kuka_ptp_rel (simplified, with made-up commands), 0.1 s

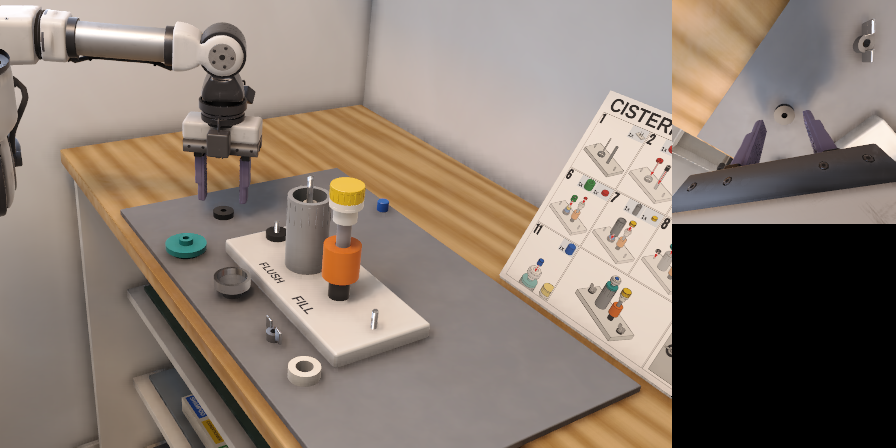R joints -87 95 91 113 86 87 99, 635 226 49, 0 0 -100, 81 -58 0, 52. Torso joints 597. Base. Camera 161 -782 595, 50 73 -47, 84 -53 7

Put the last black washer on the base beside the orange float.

PTP_REL {A1 0.03, A2 -0.24, A3 0.39, A4 0.00, A5 0.37, A6 -0.26, A7 -0.02}
